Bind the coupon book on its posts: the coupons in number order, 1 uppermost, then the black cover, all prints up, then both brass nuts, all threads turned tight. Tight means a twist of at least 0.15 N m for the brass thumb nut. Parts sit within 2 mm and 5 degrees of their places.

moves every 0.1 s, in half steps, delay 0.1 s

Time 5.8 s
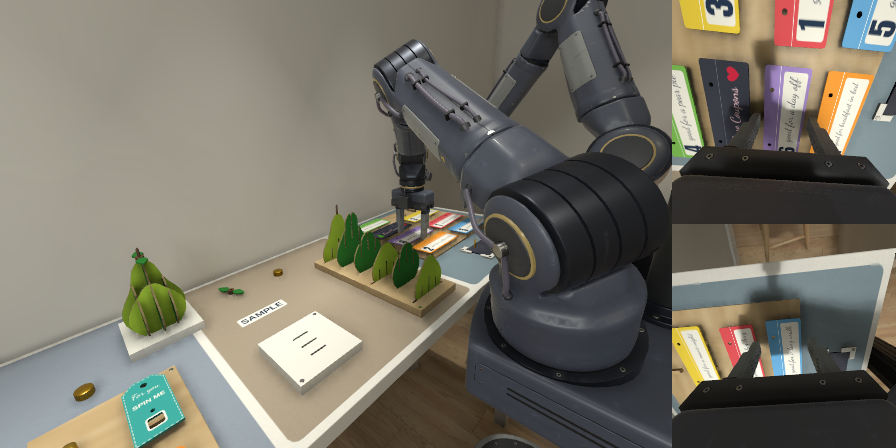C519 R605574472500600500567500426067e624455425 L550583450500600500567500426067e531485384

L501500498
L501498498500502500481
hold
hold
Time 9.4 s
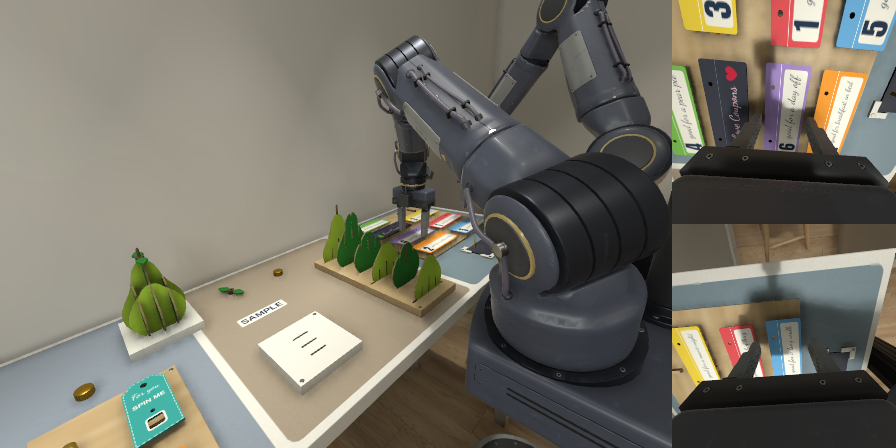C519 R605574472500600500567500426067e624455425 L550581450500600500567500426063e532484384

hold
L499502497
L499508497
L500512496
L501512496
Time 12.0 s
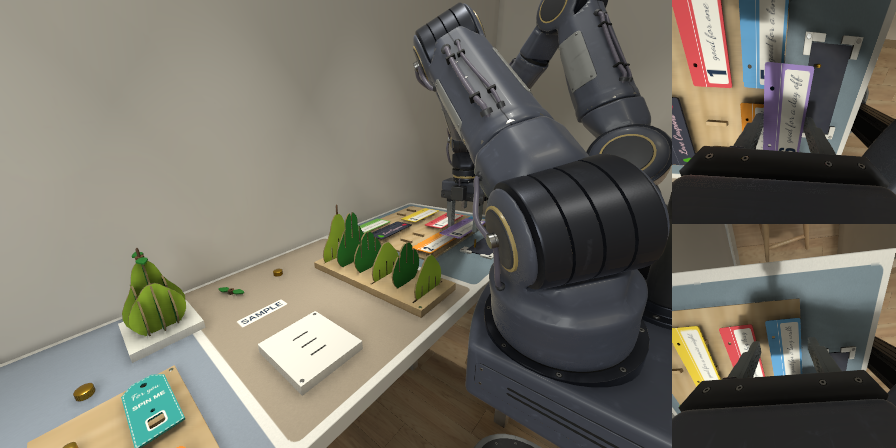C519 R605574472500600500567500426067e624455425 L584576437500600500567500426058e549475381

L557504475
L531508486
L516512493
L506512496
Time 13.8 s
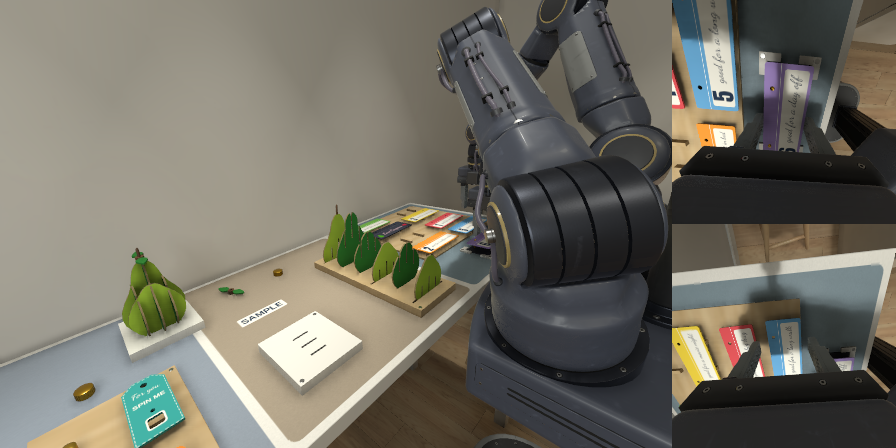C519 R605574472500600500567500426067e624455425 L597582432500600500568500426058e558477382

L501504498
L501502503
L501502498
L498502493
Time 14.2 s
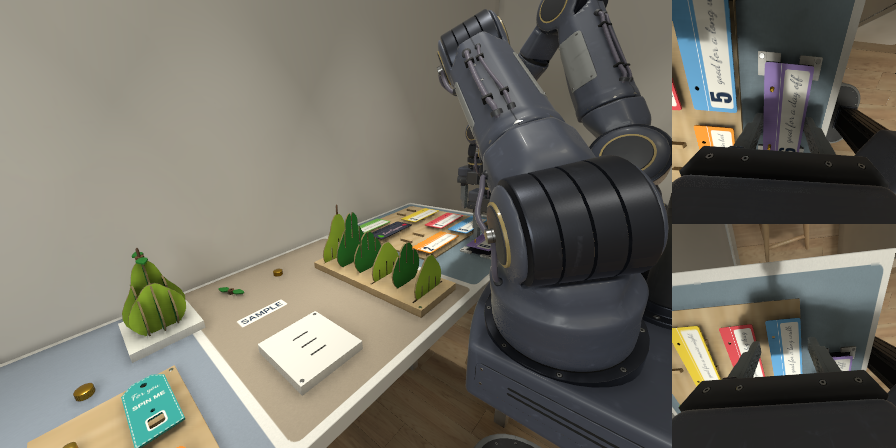C519 R605574472500600500567500426067e624455425 L597583433500600500567500426058e558478383

L500502496
L501504503
L500506504
L499508502
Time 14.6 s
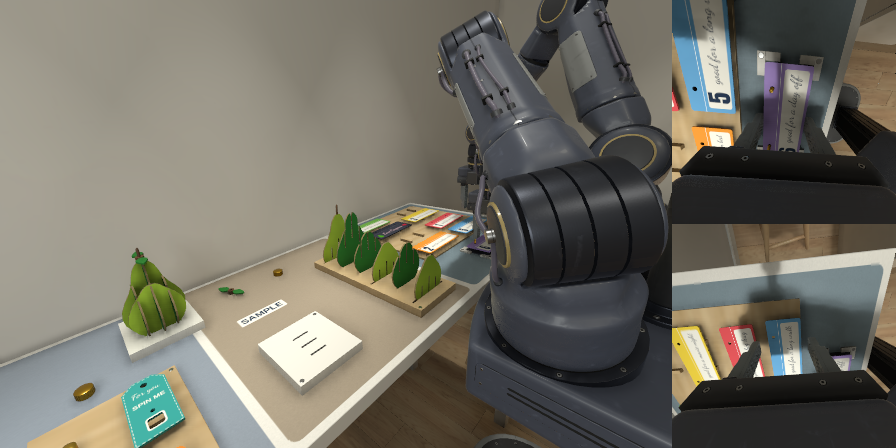C519 R605574472500600500567500426067e624455425 L597584433500600500567500426058e558479383

L500506500
hold
hold
hold
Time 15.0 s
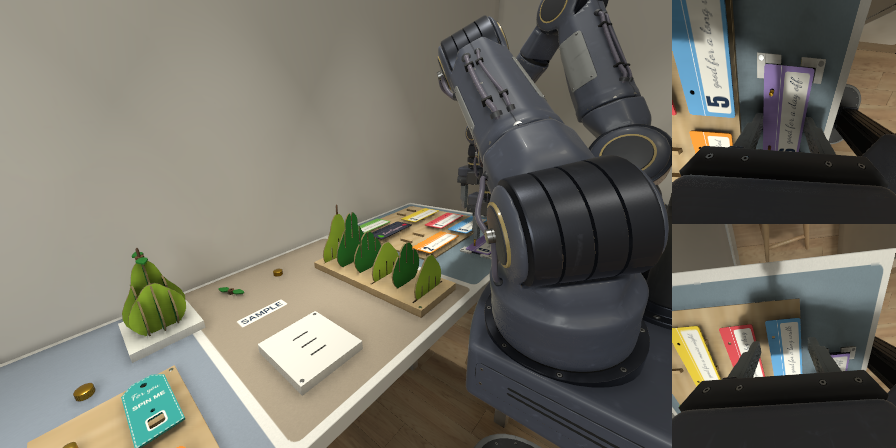C519 R605574472500600500567500426067e624455425 L597586433500600500567500426058e558480384

L499498497502500501510
L499498497502500501509
L499498497500500500500
hold
L499496497
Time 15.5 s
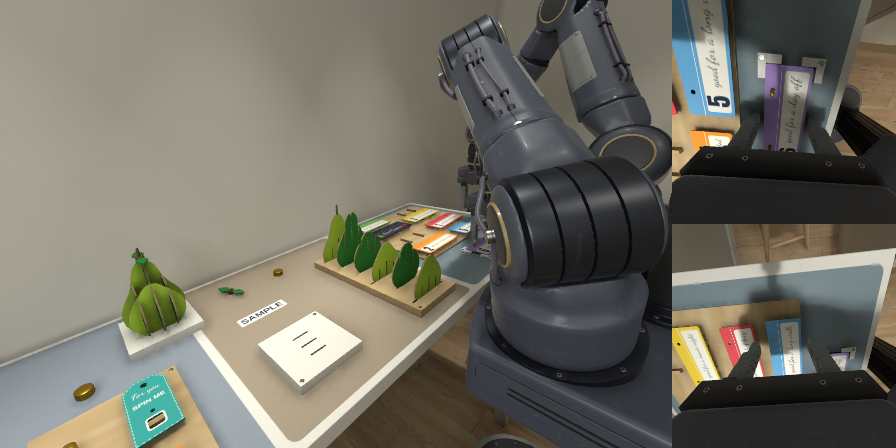C519 R605574472500600500567500426067e624455425 L597586433500600500567500426067e558479384

L501486498
L501472498
L501452496
L498438495
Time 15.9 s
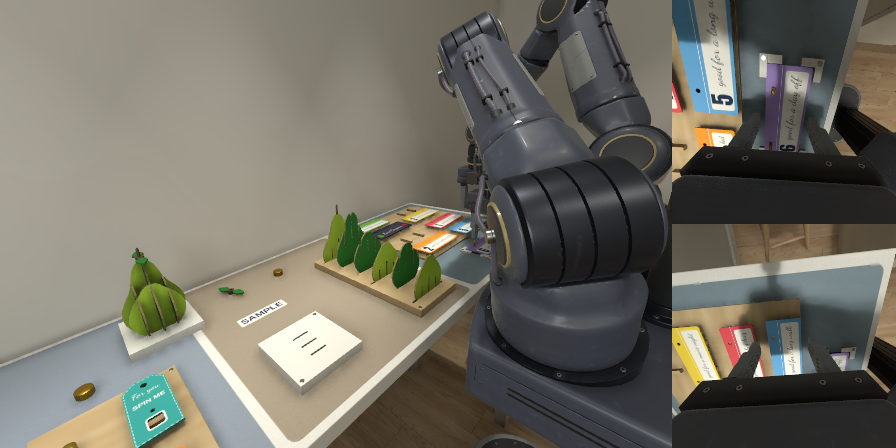C519 R605574472500600500567500426067e624455425 L597581433500600500567500426067e557476382

L493434495
R497498497 L483434493
R493500491 L466426487
R483500483 L452416481
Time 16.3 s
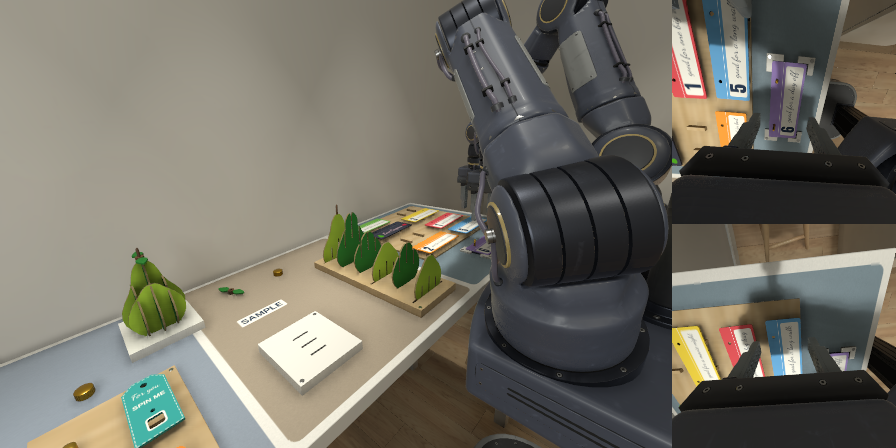C519 R605574472500600500567500426067e624455425 L595569433500600500567500426067e555471377

R470504471 L440410477
R462508466 L431412473
R470516471 L424418470
R482522480 L420428469
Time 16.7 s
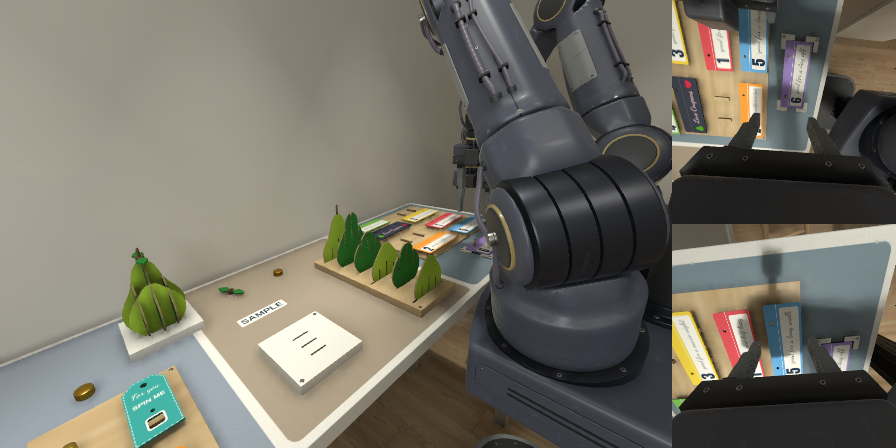C519 R598576466500600500567500426067e620455424 L580548428500600500567500426067e542459363

R489522489 L408444466
R496516494 L400462464
R500510496 L393480461
R500504496 L393492461
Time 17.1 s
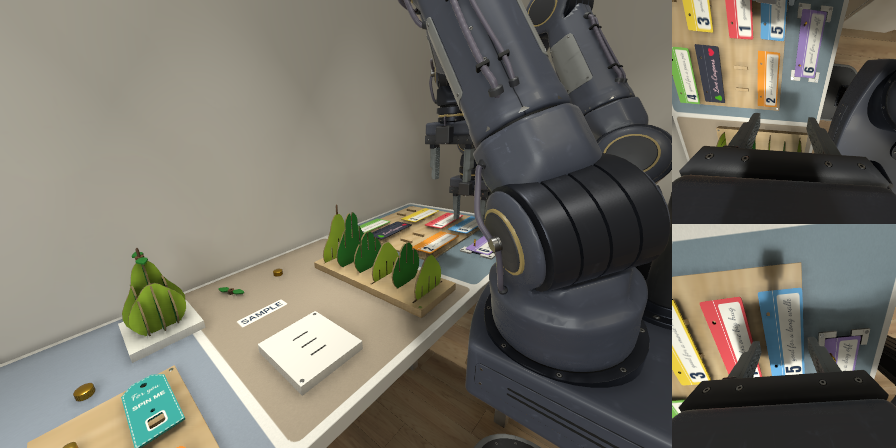C519 R596580464500600500567500426067e617456426 L563537422500600500567500426067e533455352

L402498464
L419498471
L444498478
L468500488
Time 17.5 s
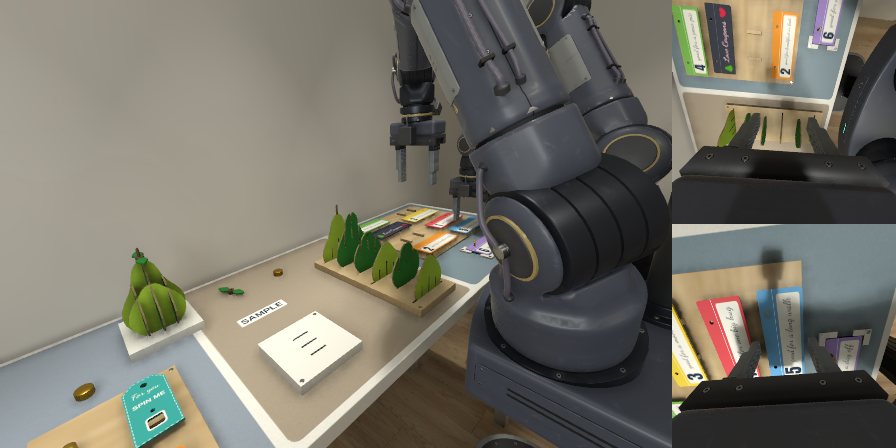C519 R596581464500600500567500426067e617457426 L542536414500600500567500426067e525453342

L487500495
hold
hold
hold
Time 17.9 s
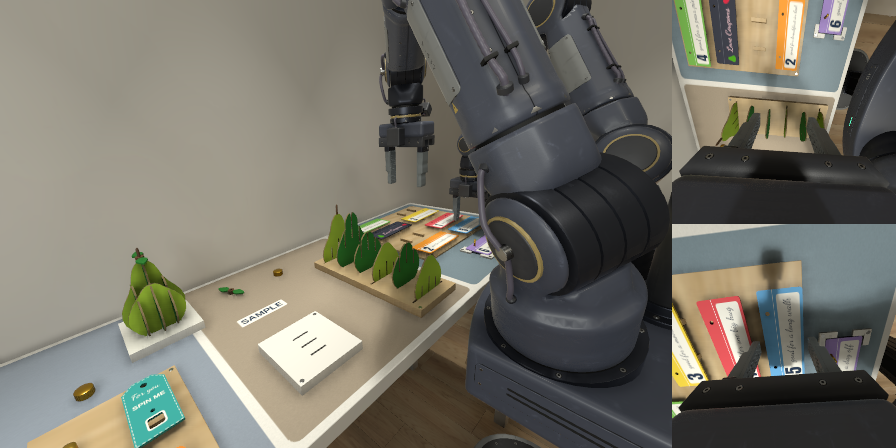C519 R596581464500600500567500426067e617457426 L537537413500600500567500426067e524453340

hold
R501504498
R501510498
R501512498
R501510498
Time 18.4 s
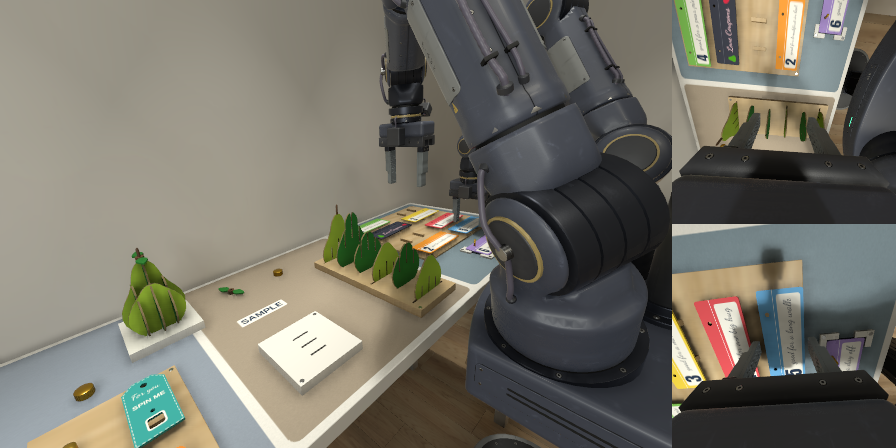C519 R596582464500600500567500426067e616457427 L537537413500600500567500426067e524453340

hold
R501500498
R501498498500500500480
hold
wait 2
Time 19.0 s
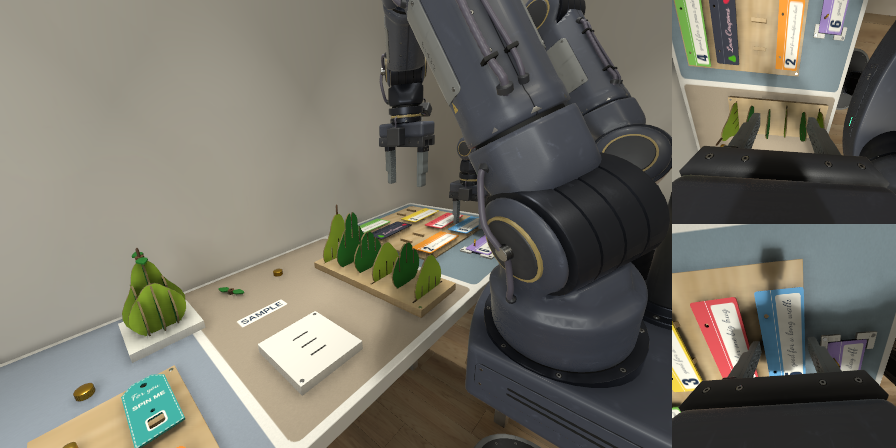C519 R596583464500600500567500426067e616458428 L537537413500600500567500426067e524453340

hold
hold
hold
R501486498
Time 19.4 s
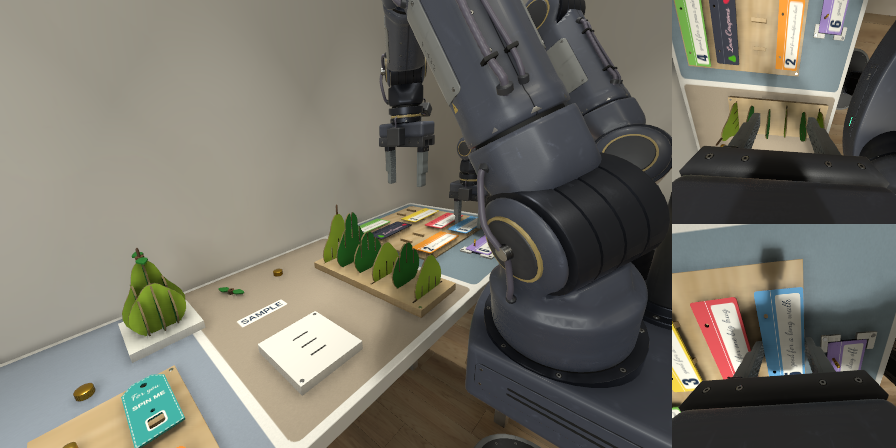C519 R596583464500600500567500426058e616458428 L537537413500600500567500426067e524453340

R500472494
R501462475
R502462451
R501476425
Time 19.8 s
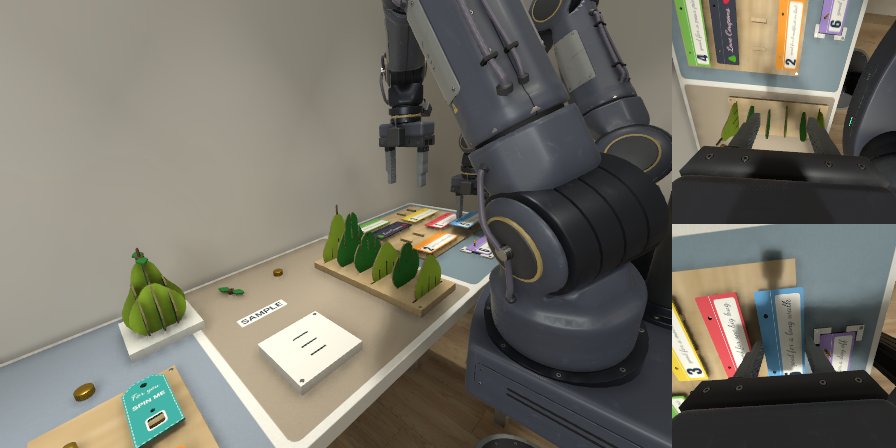C519 R596578461500600500567500426058e619455424 L537537413500600500567500426067e524453340

R503492405
R504500401
R503502409
R503504432e497490475
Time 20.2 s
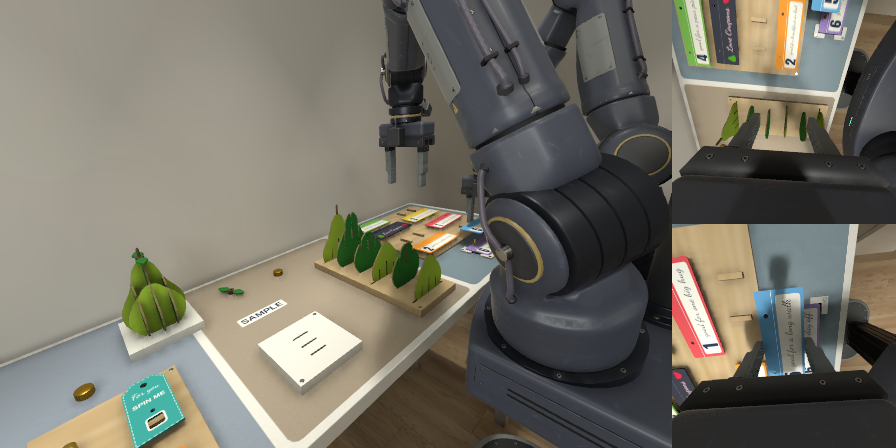C519 R597576439500600501567500426058e624449412 L537537413500600500567500426067e524453340

R502508456
R500512477
R502514490
R501510496
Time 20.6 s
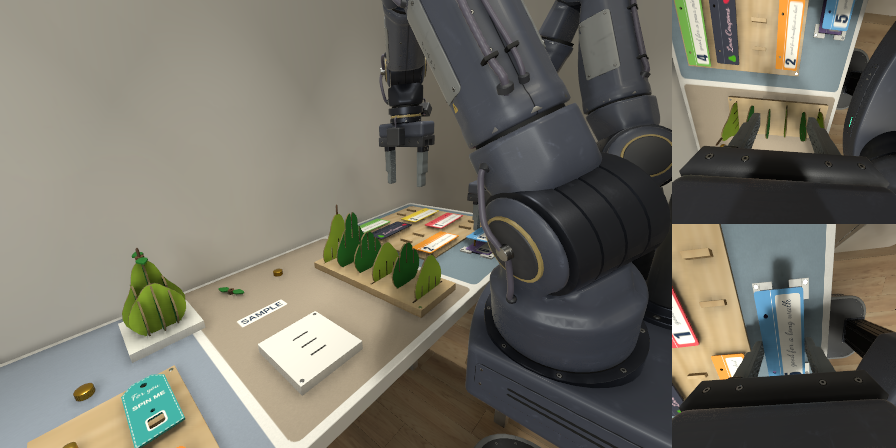C519 R597578433500600500567500426058e622448411 L537537413500600500567500426067e524453340

hold
L501498496
hold
hold
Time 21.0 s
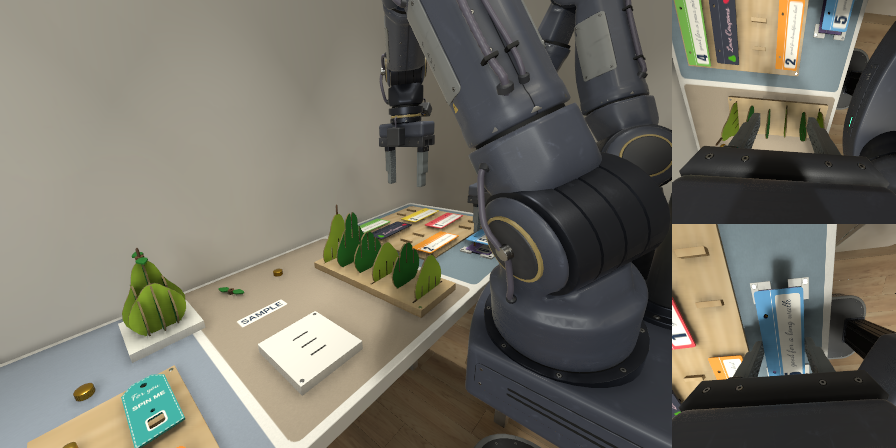C519 R597579433500600500567500426058e620449412 L537536413500600500567500426067e524452340

hold
R501500498
R501502498
R501506498
R501508498
R501510498
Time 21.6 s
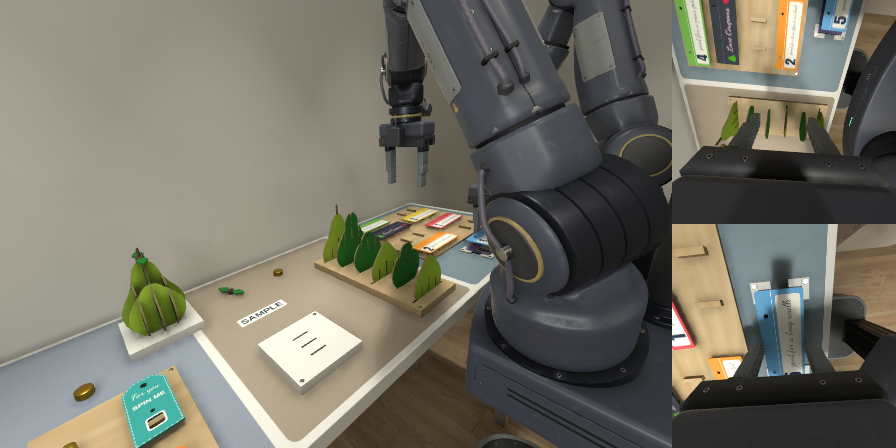C519 R597580433500600500567500426058e620449412 L537536413500600500567500426067e524452340

R501510498
R501508496
R500508494
R500506496
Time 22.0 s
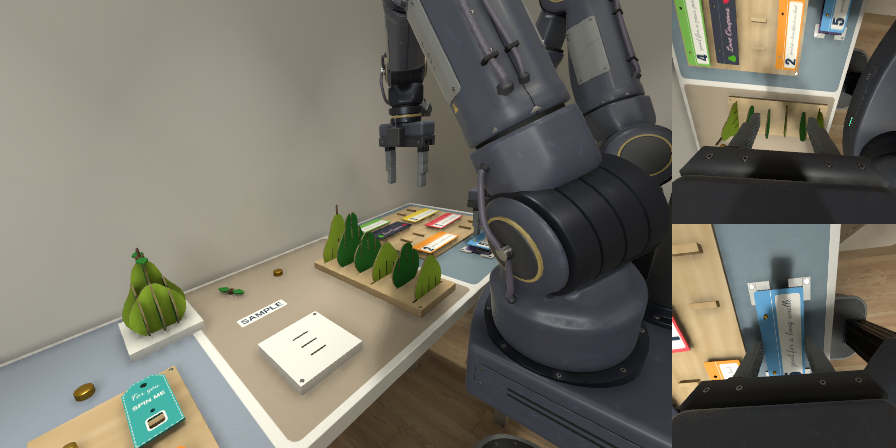C519 R597582433500600500567500426058e617450414 L537537413500600500567500426067e524452340

R502504501
hold
R501502496
R500502496
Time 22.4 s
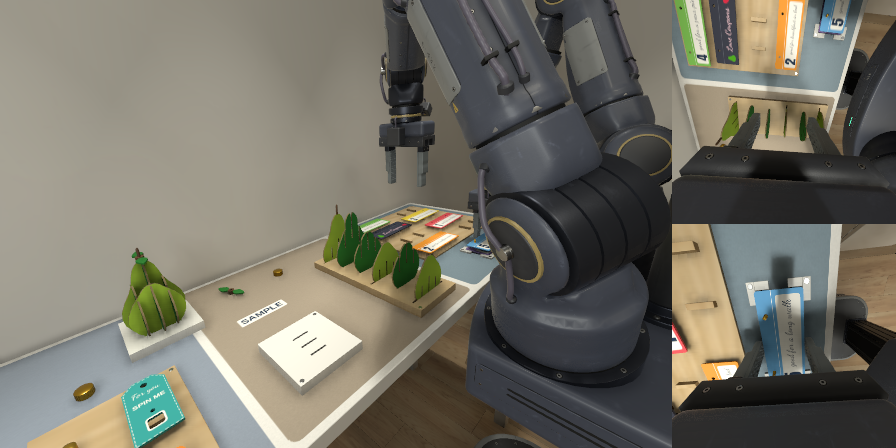C519 R597583433500600500567500426058e616451415 L537536413500600500567500426067e524452340

R500504500
R500504504
R501504503
R500504500
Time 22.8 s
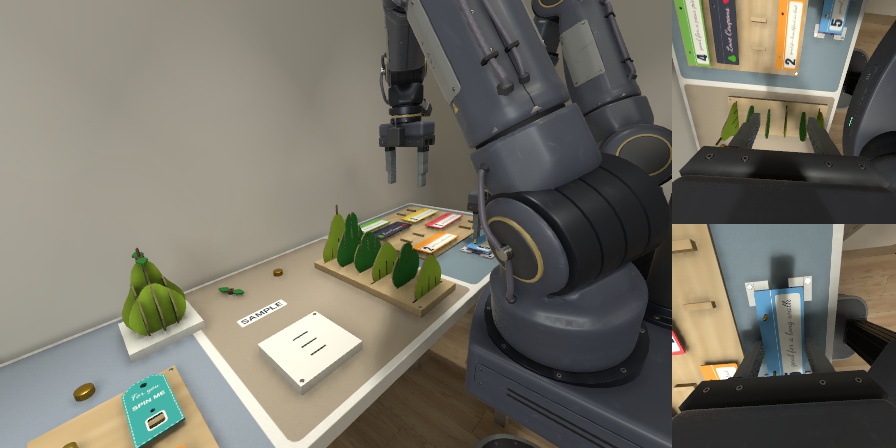C519 R597585433500600500567500426058e615452416 L537536413500600500567500426067e524452340

R500502500
hold
hold
R500498500502502501510
R500498500502502501509
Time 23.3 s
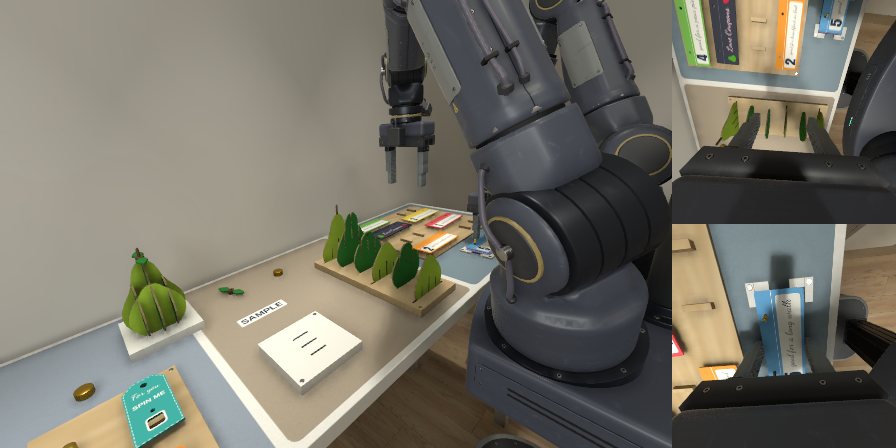C519 R597585433500600500567500426058e614452417 L537536413500600500567500426067e524452340

R500498500500500500500
hold
R501500498
hold
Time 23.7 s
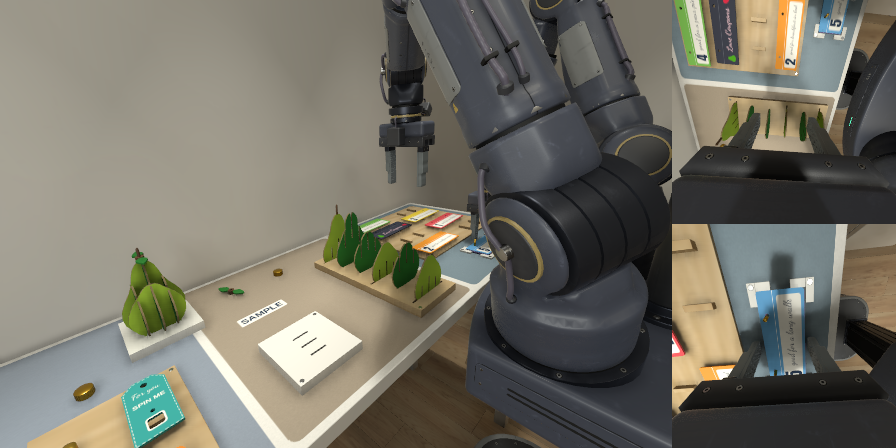C519 R597585433500600500567500426067e615452417 L537537413500600500567500426067e524452340

R501494496
R501480498
R498466499
R490452503
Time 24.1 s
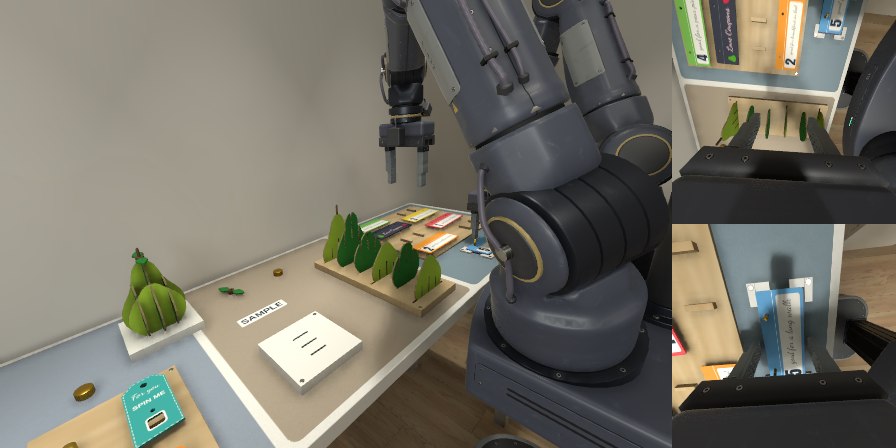C519 R597583433500600500567500426067e616451415 L537537413500600500567500426067e524452340

R473452513
R447468531
R423486543
R413498548e430520520
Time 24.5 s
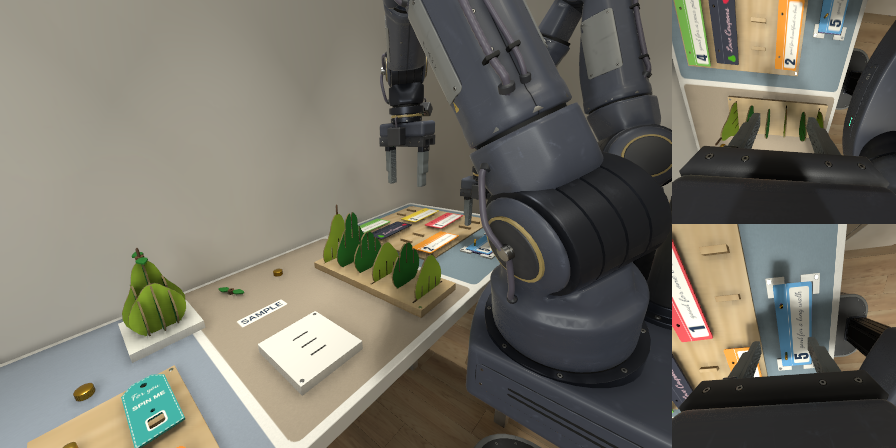C519 R589574438500600500567500426067e618449412 L537536413500600500567500426067e524453340

R410500549
R410500551
R410500551
R412500550
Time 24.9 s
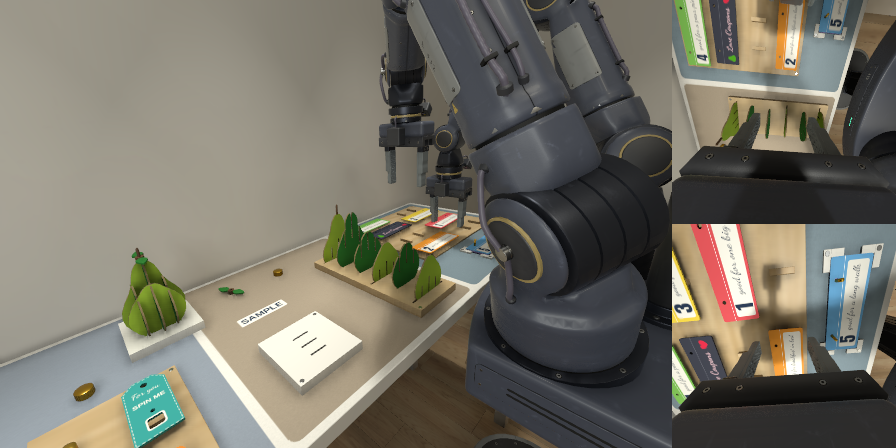C519 R568575450501600500567499426067e603456418 L537536413500600500567500426067e524453340

R412500550
R410500551
R412500550
R411500551e440554522
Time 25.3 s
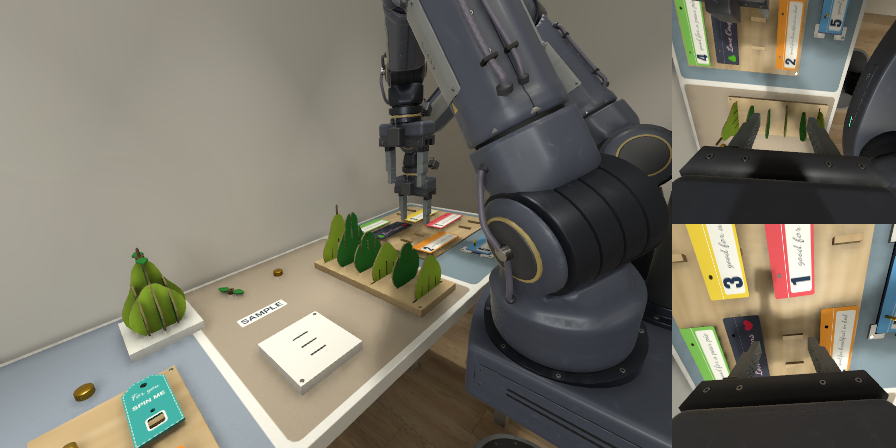C519 R551575460501600500567499426067e593462422 L537537413500600500567500426067e524453340

R411500551e440558522
R409500553e441566524
R420504546
R437510536
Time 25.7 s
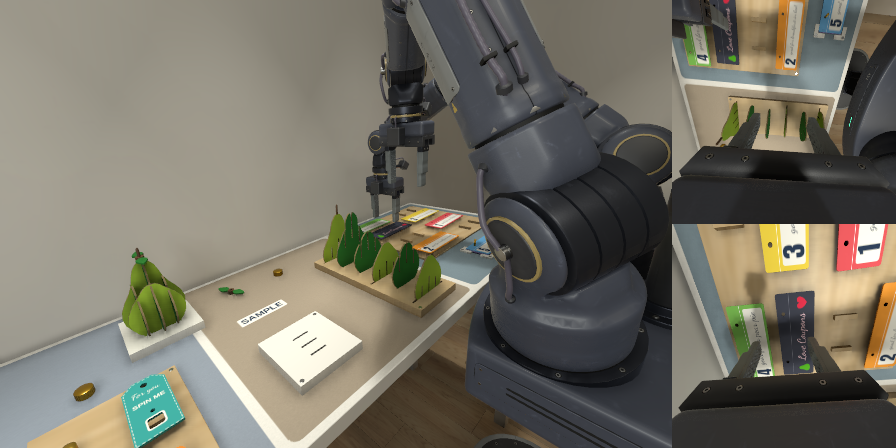C519 R531575471501600500567499426067e581475427 L537536413500600500567500426067e524452340

R459516523
R480522512
R494520504
R499512502
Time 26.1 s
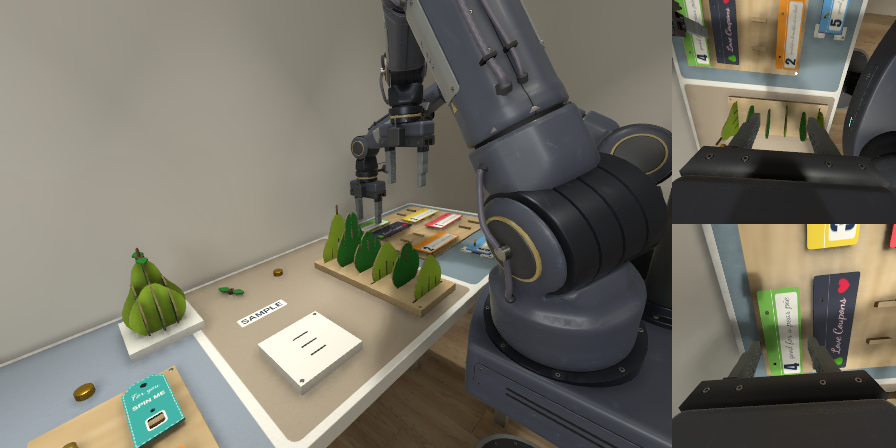C519 R521579477501600500567499426067e574486430 L537537413500600500567500426067e524452340

hold
hold
hold
R501504496
R501510496
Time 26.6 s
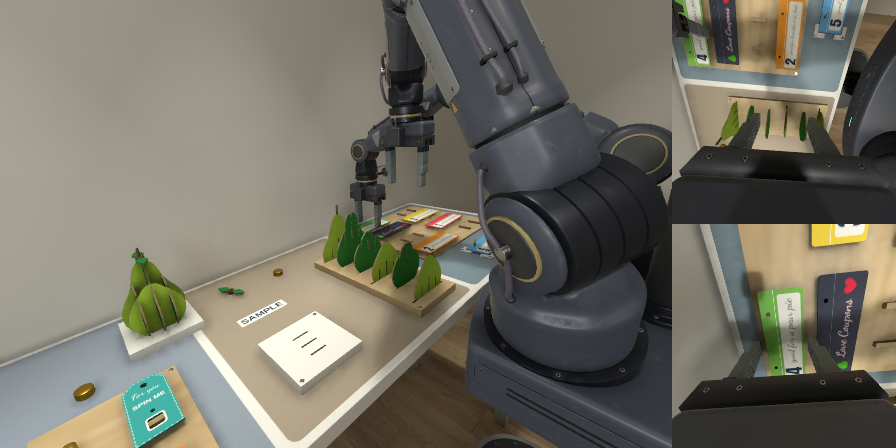C519 R521581477500600500567500426067e574487431 L537536413500600500567500426067e524452340

R501512496
R501510498
R501506498
hold
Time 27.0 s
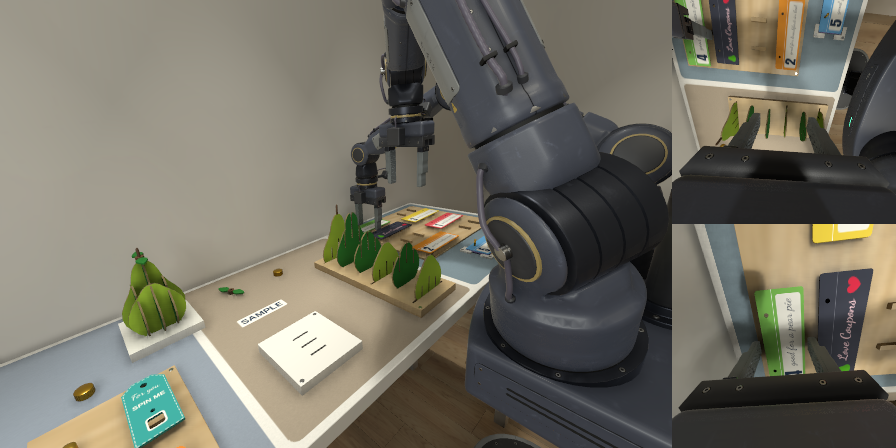C519 R521583477500600500567500426067e573488431 L537536413500600500567500426067e524452340

hold
R503498499500500500481
hold
R501498498
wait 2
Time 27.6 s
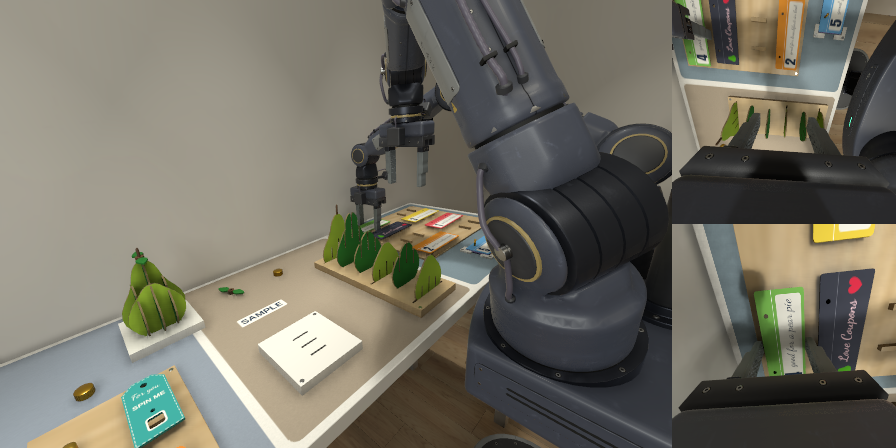C519 R521584477500600500567500426058e573488431 L537536413500600500567500426067e524452340

hold
R501496498
R503484499
R505472498
R520462486
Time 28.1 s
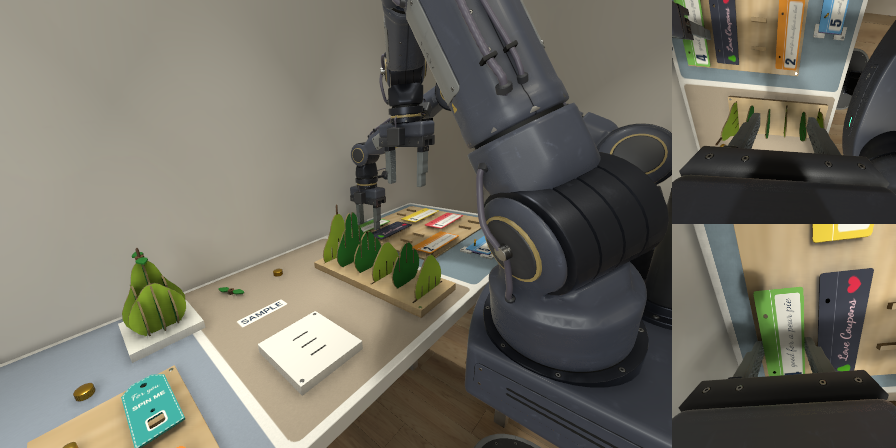C519 R521581477500600500567500426058e574486431 L537537413500600500567500426067e524452340

R540462475
R564474463
R583490453
R589498447e549440474
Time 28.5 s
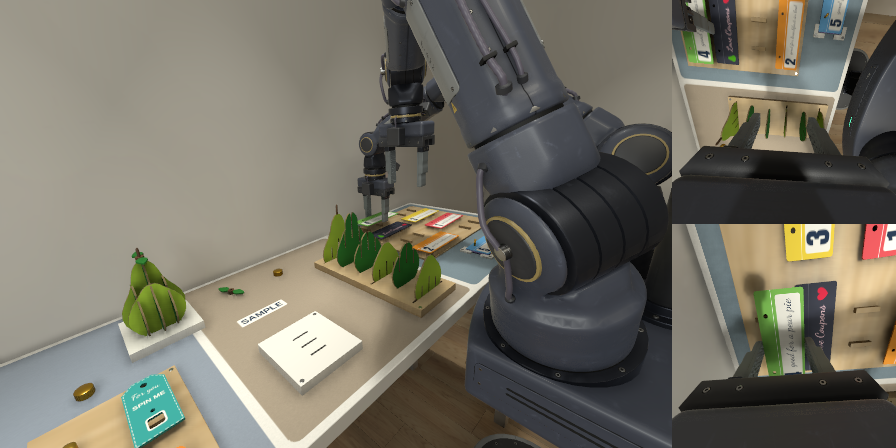C519 R529576472500600500567500426058e580476428 L537536413500600500567500426067e524452340

R592498446e549444472
R589498447e550452476
R589500447e551456479
R592500446e554460478
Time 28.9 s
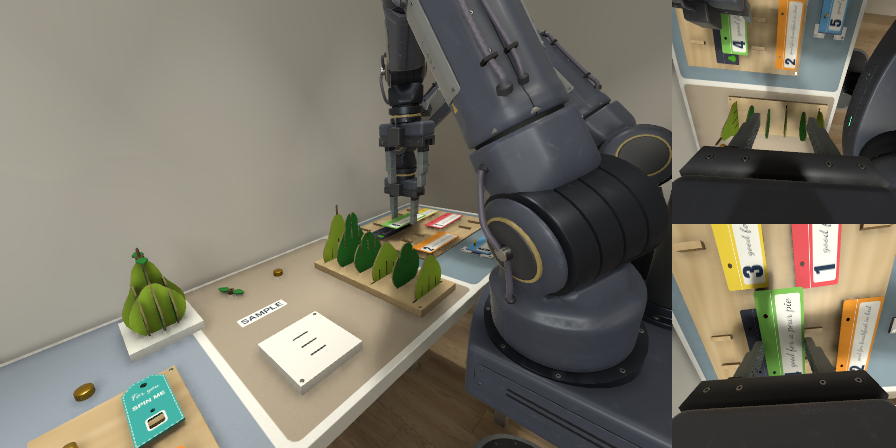C519 R549575461500600500567500426058e592463422 L537536413500600500567500426067e524453340

R592500446e554462478
R589500447
R592498446
R589498447
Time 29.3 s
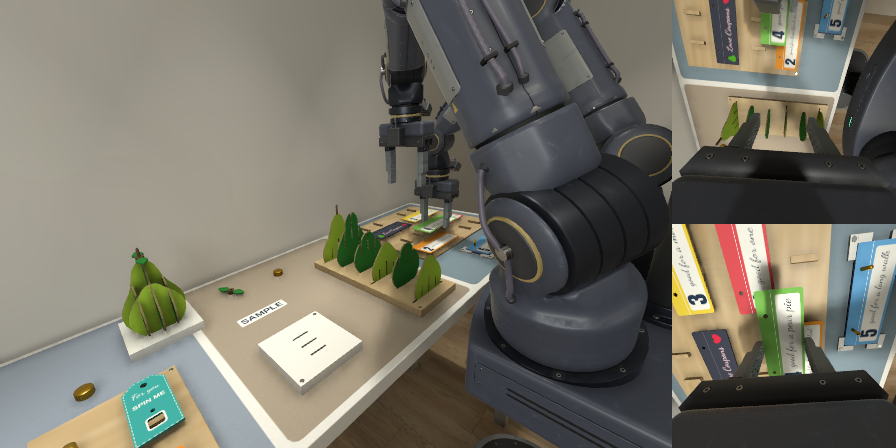C519 R569576449500600500567500426058e604455417 L537536413500600500567500426067e524452340

R589500447
R583500451
R578500453
R557504464
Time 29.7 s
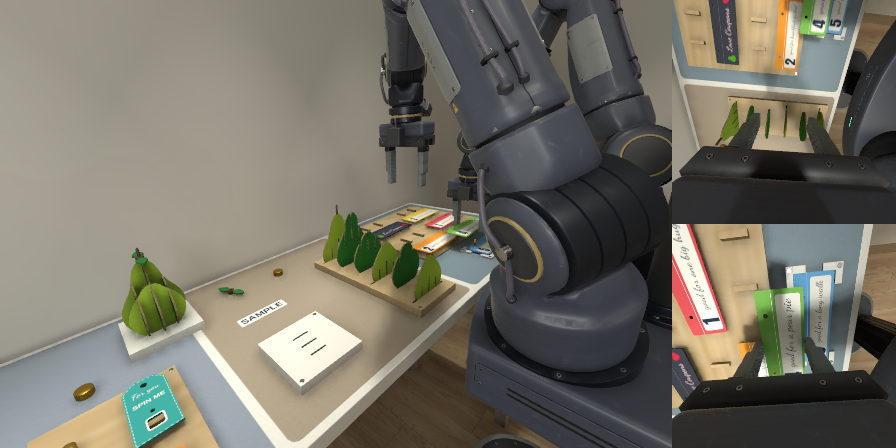C519 R588576438500600500567500426058e618449412 L537536413500600500567500426067e524452340

R537508478
R519512490
R508512495
R501508496
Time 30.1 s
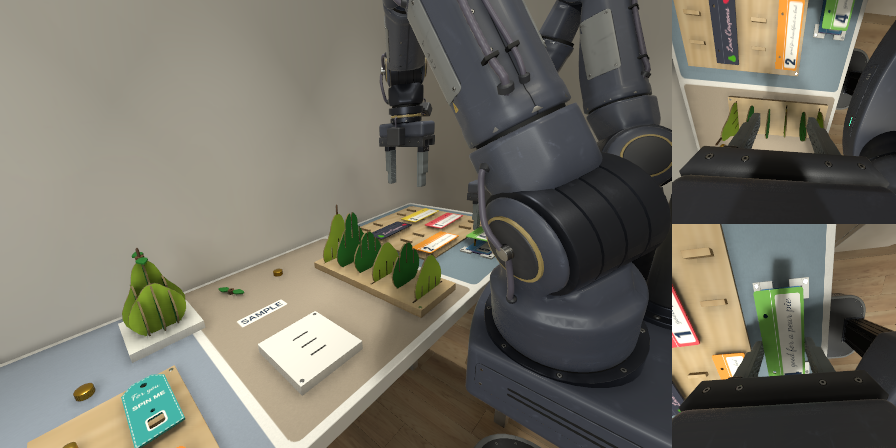C519 R597578433500600500567500426058e622448411 L537536413500600500567500426067e524452340

R501504498
hold
hold
hold
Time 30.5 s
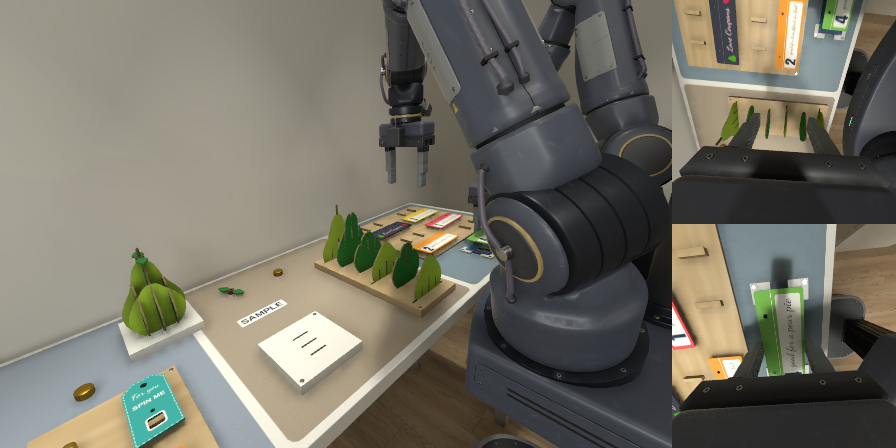C519 R597579433500600500567500426058e621449412 L537536413500600500567500426067e524452340

R499500497
R501502498
R501506498
R501508498
R501510498
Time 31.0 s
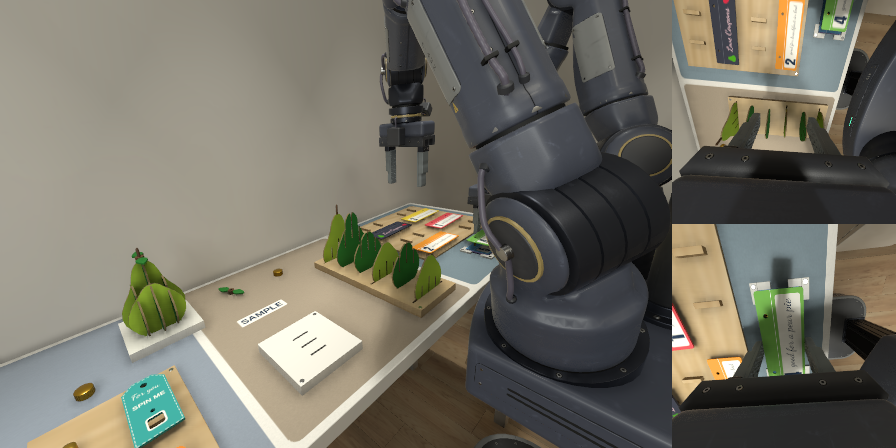C519 R597580433500600500567500426058e620449413 L537536413500600500567500426067e524452340

R501510498
R501508496
R500508494
R500506496
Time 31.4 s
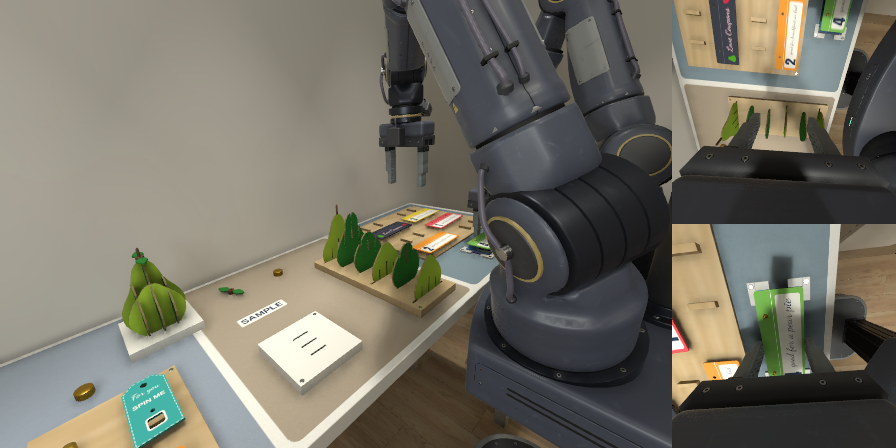C519 R597583432500600500567500426058e617451415 L537536413500600500567500426067e524452340

R500502500
R502502501
R501502496
R500502496
